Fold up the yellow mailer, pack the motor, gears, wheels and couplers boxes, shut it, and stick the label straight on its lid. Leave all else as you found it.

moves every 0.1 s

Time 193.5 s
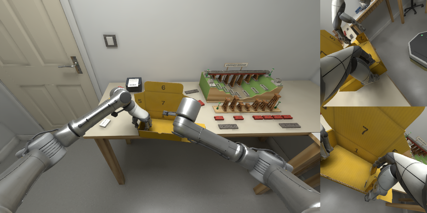C541 R526636366495600495522506597100t509495634i525608635m506613635r488608632e593617300 L474648372495600501402495517021t516468634i525431636m507431635r489430631e402602309

R499504497498501500500t499496499i500504500m500511499r500505499
R500504498499501500500
R500505498501500500500m501507499r500502500
R500505498502500499500m501503500
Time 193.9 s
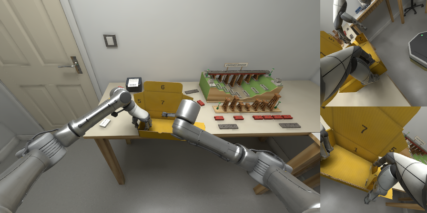C541 R525637365496600497524504597104t509491633i525610636m505621634r488613631e593617299 L474648372495600501402495517021t516468634i525431636m507431635r489430631e402602308

R500505498502500499500m501500500
R500505499502500500500m501498500
R500505499503500500500m501496501
R500504498m501495501
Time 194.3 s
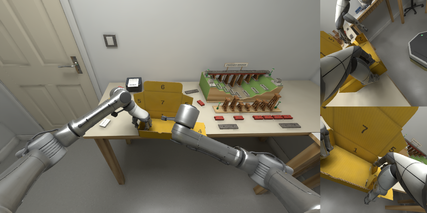C541 R525638365497600503524498597104t509490633i525610636m507620634r488613631e594618297 L474648372495600501402495517021t516468634i525431636m507431635r489430631e402602308

R500503498500499500500m501494501
Rm500494501
R501501499499500500500m500495501
Rm500496501
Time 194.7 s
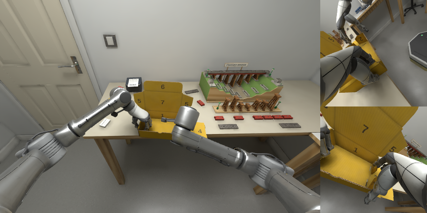C541 R525638365497600504523497597104t509490633i525610636m507614635r488613631e594619297 L474648372495600501402495517021t516468634i525431636m507431635r489430631e402602308

R500500499m500497501
hold
Rm499499501 L499500498
hold
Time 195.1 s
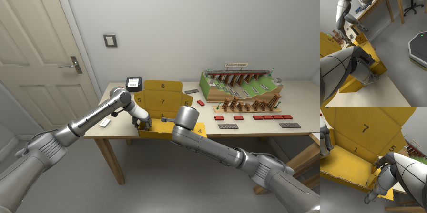C541 R525638365497600503524497597104t509491633i525610636m507611636r488613631e594619297 L474648372495600501402495517021t516468634i525431636m507431635r489430631e402602308

hold
hold
Rm500501500
hold
Rm500502499
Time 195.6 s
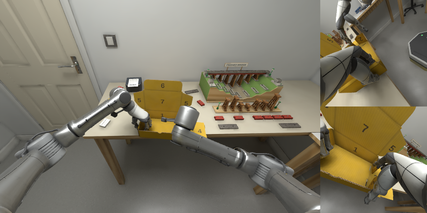C541 R525638365497600503524497597103t509491633i525610636m506611636r488613631e594619297 L474648371495600501402495517021t516468634i525431636m507431635r489430631e402602308

hold
Rt500501501i500501500m501500500r500498500 Li500501499
R501502500
R501503501t500503501i499500500m500497501r500497500
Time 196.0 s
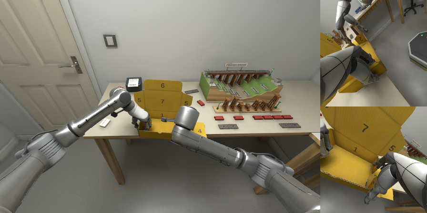C541 R525638365497600504524497597103t509491633i525610635m507610635r488612631e594619297 L474648371495600501402495517021t516468634i525431635m507431635r489430631e402602308

Rt500503501i500501500m500499500r500498500
R500503501499501500500t500513502i500495501m500498500r500496500
R500503501t500526503i500487503m500494500
R501503501t500527502i499486503m500494501r500496500
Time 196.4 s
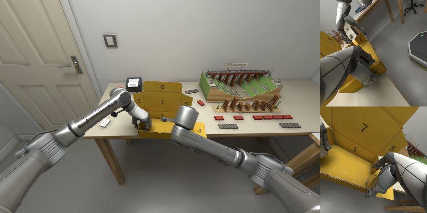C541 R526640366498600503525497597078t511507637i524599638m506604635r488607631e593619297 L474649371495600501402495517021t515468634i525431635m507431635r489430631e402602308

R501503500t501536497i499483501m500490500r500497500 Li500502500
R501501500t500531494i499486500m500491500r500497500
R500500500t499524494i500489499m500492500r500493501 L500499498
R500500501t498514494i500494497m500491499 Li500502500
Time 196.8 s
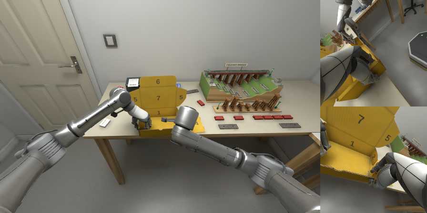C541 R526641366498600503524498597030t517539633i523578640m507594636r488602631e594619297 L474648371495600501402495517022t515469635i525431635m507431635r489430631e402602308

Rt495492500i501507497m500498499r500496501
Rt497490501i501499496m500486499r500482501
R500499500t497482502i501502497m500488500
Rm500489500r501485499 Lt500498499
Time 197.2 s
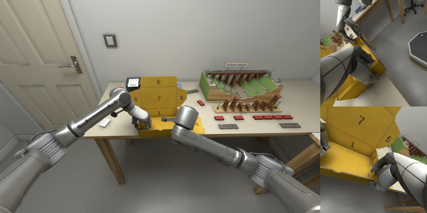C541 R526641366498600503524498597037t515527633i524579636m507581635r488585633e594619297 L474648371495600501402495517022t515469635i525431635m507431635r489430631e402602308

R501500500500501500500t498488501i501505500m500498501r501496498
Rt499495500i501503500m500501500r500498499 Lt501497499i500501500
Rt499494500i500505500m500506500r500503500
R500499500501500500500t500498500i500501500m500504500r500502500
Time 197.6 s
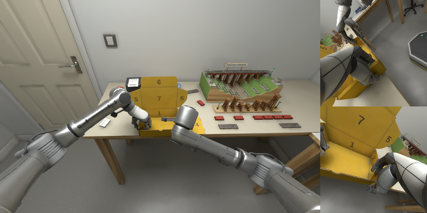C541 R526641367498600503525498597047t513519634i525583635m507582635r489583631e593619297 L474649371495600501402495517022t515469634i525431636m507431635r489430631e402602308

Rt499495500i500505500m500507500r500505500
R500500500t500498500i500502500m500502500r500502500 Lt501497499
Rt499495500i500505500m500504500r500505500
Rt500499500i500501500m500501500r500502500 Lt501496499
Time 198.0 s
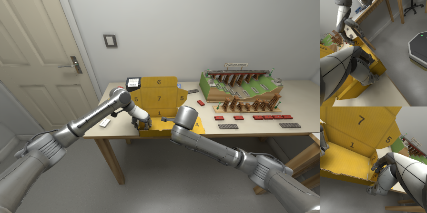C541 R526641367498600503525497597057t513514634i525587635m507587635r489588631e593619297 L474649371495600501402495517022t515469634i525431636m507431635r489430631e402602308

R501499500t499496500i500504500m500504500r500505500 Lt501496500
Rt499494500i500507500m500507500r500507500
Rt498490500i500510500m500509500r500509500
hold
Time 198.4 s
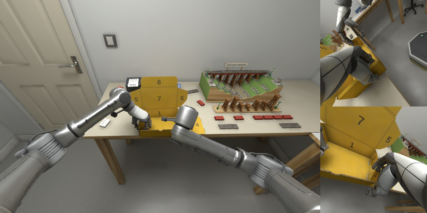C541 R526641367498600503525497597073t511507634i525596636m507595635r489596631e593619297 L474648371495600501402495517021t515468634i525431636m507431635r489430631e402602308

hold
Rt500499500
Li499502499
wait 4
R500499498
hold
